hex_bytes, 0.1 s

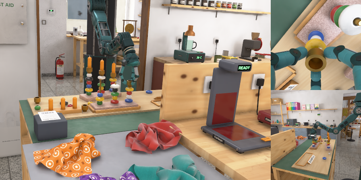R -7 369 1560, 1 100 0, -63 0 77, 33, tips 0 -25 152, 21 12 152, -22 13 153. Base. Camera 525, 2 26 97, 100 -6 0

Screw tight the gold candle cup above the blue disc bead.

8008048067F27F8645BFC800800800817806807800800800800800800
